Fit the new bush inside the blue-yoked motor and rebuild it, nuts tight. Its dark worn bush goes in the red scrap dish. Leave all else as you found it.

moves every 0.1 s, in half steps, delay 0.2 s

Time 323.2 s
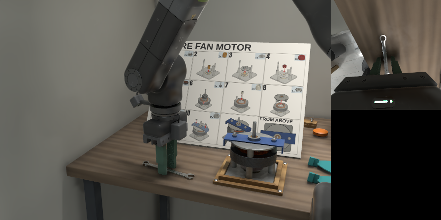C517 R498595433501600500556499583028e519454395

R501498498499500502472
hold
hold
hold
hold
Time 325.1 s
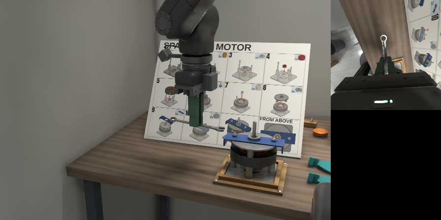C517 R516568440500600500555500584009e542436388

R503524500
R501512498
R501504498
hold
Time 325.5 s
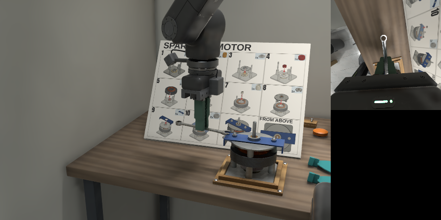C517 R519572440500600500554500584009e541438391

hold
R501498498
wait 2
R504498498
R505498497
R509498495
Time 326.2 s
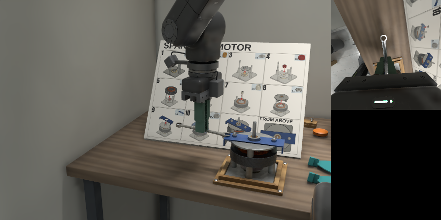C517 R519573440500600500554500584009e541438391

R509500495
R511500496
R511498496
R512498494
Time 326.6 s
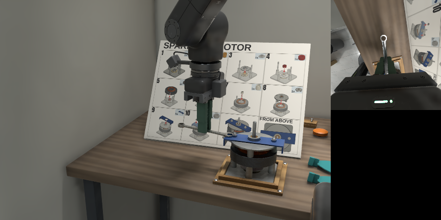C517 R520573440500600500554500584009e541438391

R512498494
R510500497
hold
R501498498
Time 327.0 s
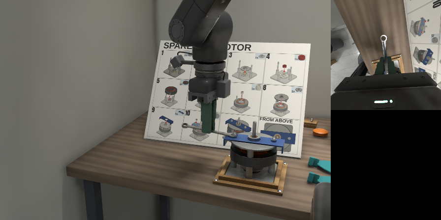C517 R522573439500600500554500584009e543437391

hold
hold
R506498505500516500500
R513498513500532500500
R516500512500538500500
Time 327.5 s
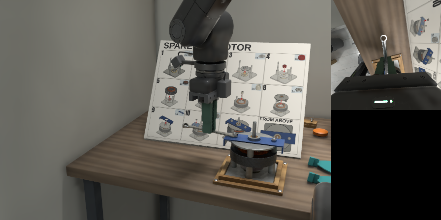C517 R523573439500600500554500584009e543437391

R516500512501538498500
R519500512501540498500
R519500512501540498500
R520500510501540498500
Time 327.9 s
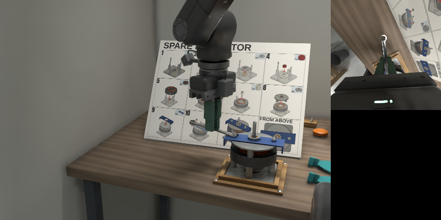C517 R525573442500600500573500568009e544438393

R519498508501540498500
R521498506500542500500
R521498506500542500500
R520498503500542500500
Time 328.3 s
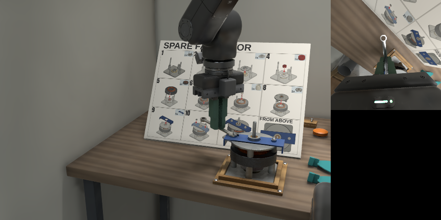C517 R529573445501600500591499542009e545438394

R520498503500542500500
R522500502500542500500
R520498500501542498500
R521498499501542498500
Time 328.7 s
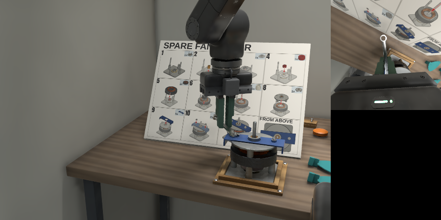C517 R533573446500600499599500514009e548438395

R521498496500542500500
R521500496500542500500
R522500494500542500500
R521498493500542500500
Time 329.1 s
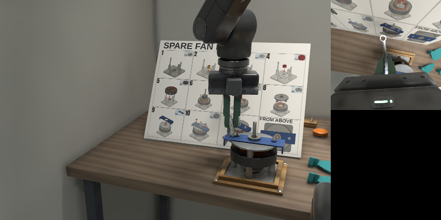C517 R537573446500600500599500490009e550437396

R520498490500542500500
R520498490500542500500
R520500488500542500500
R518500486498542499500
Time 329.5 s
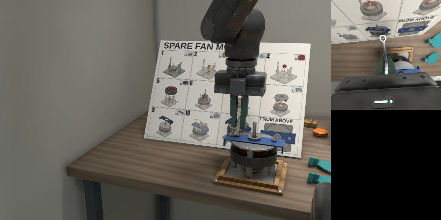C517 R542573445500600500592500460009e552437396

R518500486498540499500
R511498489498528499500
hold
hold
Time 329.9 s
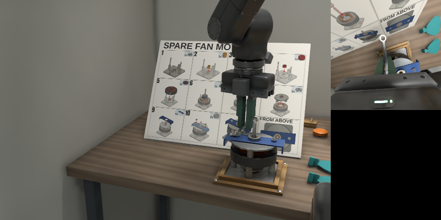C517 R545573444500600500580500440009e554436395

R501498496500506500500
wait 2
R500500497500502500500
R494500501500488500500
R489498504500476500500
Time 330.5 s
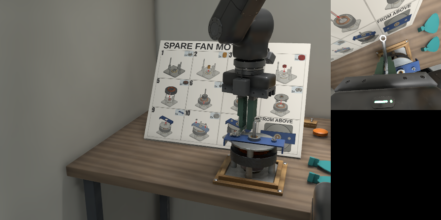C517 R545573443501600500577499436009e554435395

R492498504500478500500
R497496500
R500492497
R500490497
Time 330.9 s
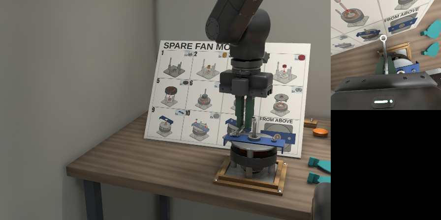C517 R544573444501600500584499446009e553436395

hold
R501496498
hold
hold
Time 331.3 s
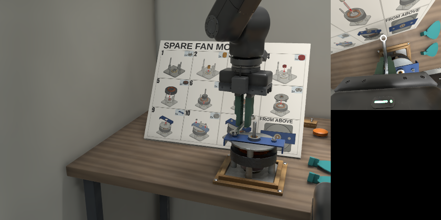C517 R544572444501600500585499447009e553435394

hold
R501476498
R504454498500496500500
R522444494499482502500
R539452492499470502500
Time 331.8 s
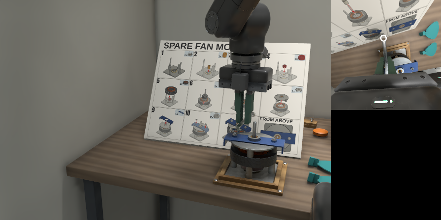C517 R544570444501600500585499447009e554434393

R555478492500466500500
R560508491501466498500
R543540493500468500500
R522558494500474500500
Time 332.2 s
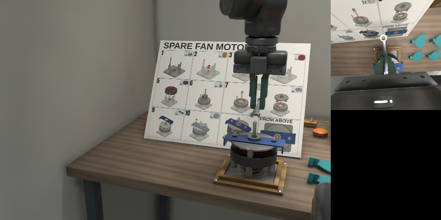C517 R553561443500600500594500467009e561430387

R508552496501484498500
R503532500
R501514498
hold
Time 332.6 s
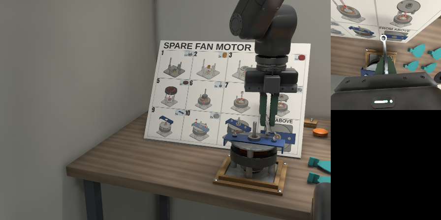C517 R557572442501600500599499483009e560433394

hold
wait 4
R501498496
R503498490500502500500
R504498488
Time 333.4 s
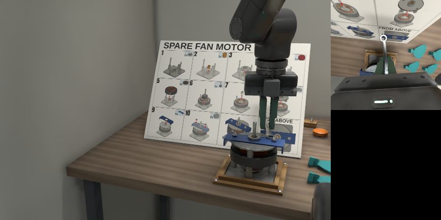C517 R557573442501600500598499483009e560434396

R504498488500502500500
R501498488
R501500488
R503500487
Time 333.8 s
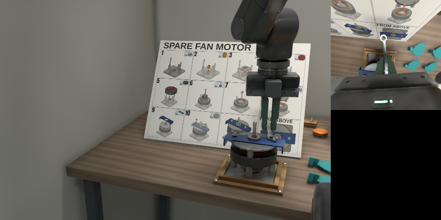C517 R558573440501600500598499481009e560434395

R503498487
R501498488
hold
hold
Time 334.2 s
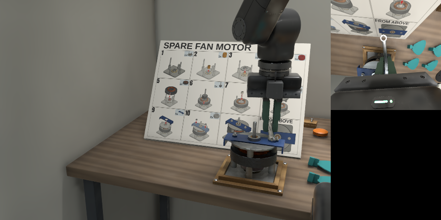C517 R558573438501600500598499481009e560433393

hold
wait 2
R509498495500516500500
R517498491500532500500
R520498490499538502500
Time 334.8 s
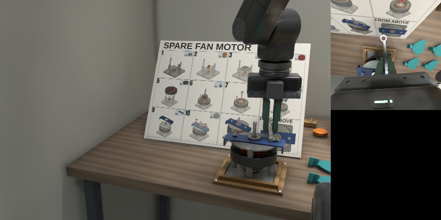C517 R558573438501600500598499481009e560433393

R521498489499540502500
R520498488500540500500
R520498485498540499500
R520498485498542499500
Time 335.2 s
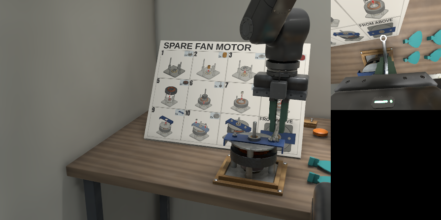C517 R561573437500600500591500458009e562432393

R518500484498542499500
R516500482500542500500
R516500480500544500500
R515500481500544500500
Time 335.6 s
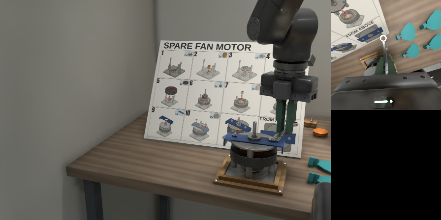C517 R565573435500600500576500435009e564432392

R513500480498542499500
R512498479498542499500
R510498477499544502500
R509500476499544502500
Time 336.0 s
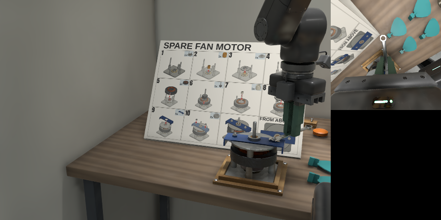C517 R568573431500600500552500414009e565431391

R509498476499544502500
R506498477497544500500
R504498475497544500500
R504498475499544502500
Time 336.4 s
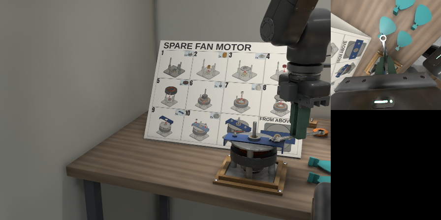C517 R570573428500600500529500404009e566430389

R501498476499544502500
R500498474499544502500
R499498476499544502500
R496498476499544502500
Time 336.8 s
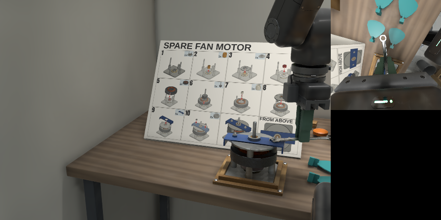C517 R571573423500600500498500400009e566429387

R494498478499542502500
R495498483499528502500
R496498492499514502500
hold
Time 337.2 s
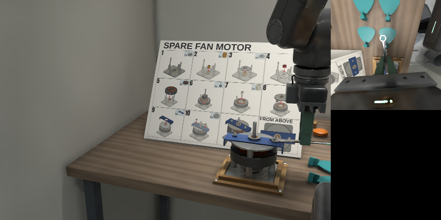C517 R570573419500600500472500404009e566428385

hold
R499500502499492502500
R501498508499478502500
R501498508499480502500
R499496502
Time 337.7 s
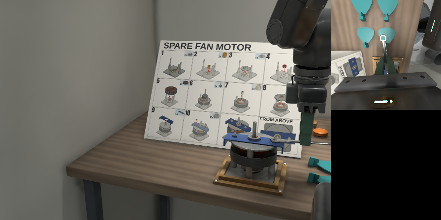C517 R570573419500600500474500403009e566428385

R498492499
R498490499
hold
hold
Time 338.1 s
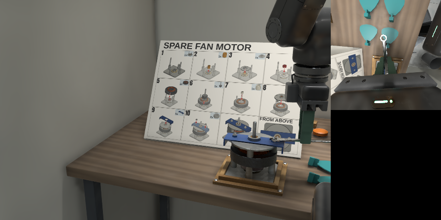C517 R571572420500600499482499402009e567428385

hold
hold
R501476498
R498454499500496500500
R491444498500476500500
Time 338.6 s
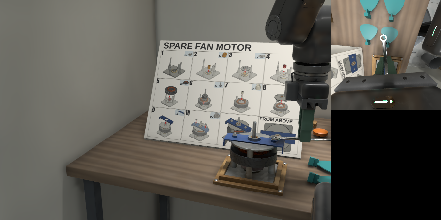C517 R570571420500600499483499402009e567428384

R480446502500454500500
R465462506500442500500
R447480509500440500500
R426498513500434500500
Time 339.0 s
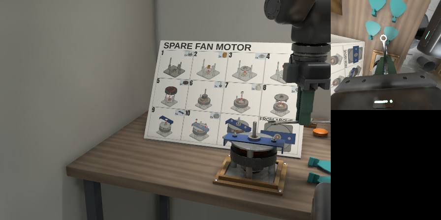C517 R568560421500600500500500400009e571423372

R408510517499428502500
R398514519499424502500
R397514518499424502500
R397514518500424503500
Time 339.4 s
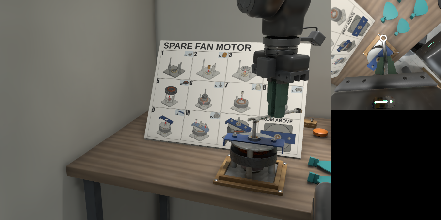C517 R553559423501600499549499413009e565424373

R397516518500424503500
R400516518500426500500
R400516518500426500500
R398516519500424503500
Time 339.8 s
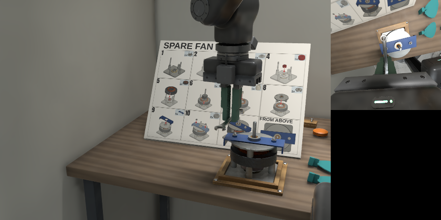C517 R530562427501600500589499454009e552429378

R402520517500422503500
R415536515499418502500
R435558512500414500500
R464582507502416501500
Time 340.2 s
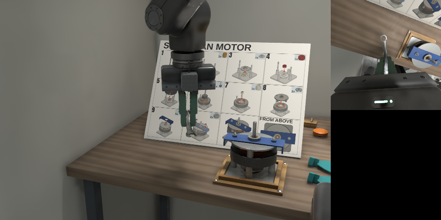C517 R508566431501600500599499510009e539435383

R486594502500422503500
R500584500500436503500
R503566500502452501500
R504546498500472500500
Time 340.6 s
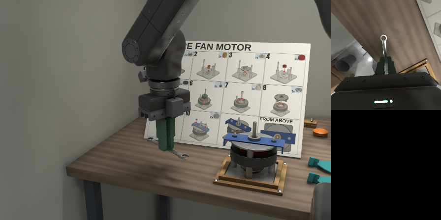C517 R498583433501600500575499567009e525447390

R501528498500488500500
R503512500
R503502500500500500519
hold
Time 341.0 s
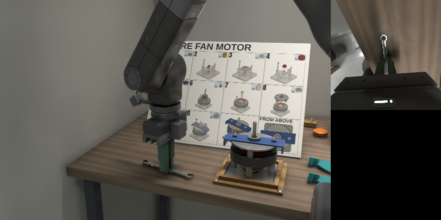C517 R498594433500600500556500583009e519454395

R501500498
hold
hold
hold
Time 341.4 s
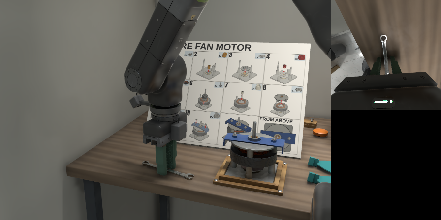C517 R498595433500600500556500583026e519454395

R503476500
R503448500
R501424498
R501408498500500500540
R500402500500500500540
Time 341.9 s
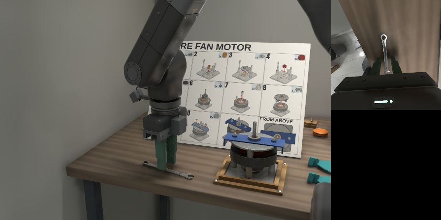C517 R498589433500600500556500583028e522451393

R500406500500500500540
R501424498500500500540
R501446498500500500540
R503474500500500500540
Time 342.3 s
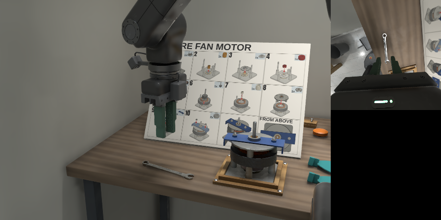C517 R498569433500600500556500583028e533439385

R502492501500500500540
R503500500498500499540
R501500498500500500540
R501500498500500500537
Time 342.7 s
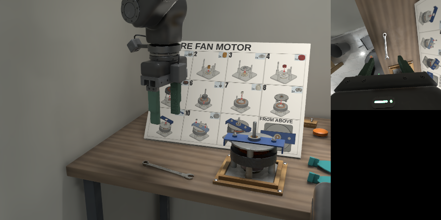C517 R498562433500600500556500583068e536436382

hold
hold
hold
hold
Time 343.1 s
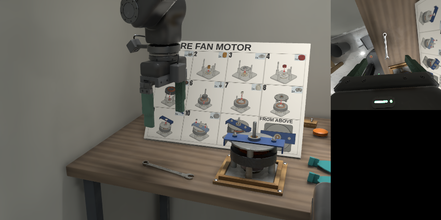C517 R498562433501600500556500583110e536436382

hold
hold
hold
hold
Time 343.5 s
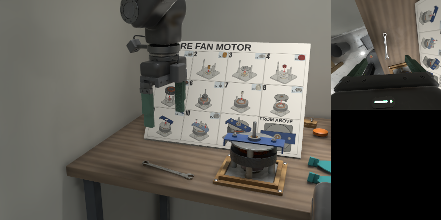C517 R498562433501600500556500583110e536436382

hold
hold
hold
hold
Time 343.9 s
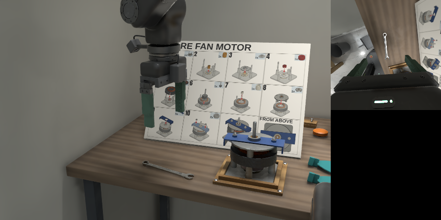C517 R498562433501600500556500583110e536436382

done
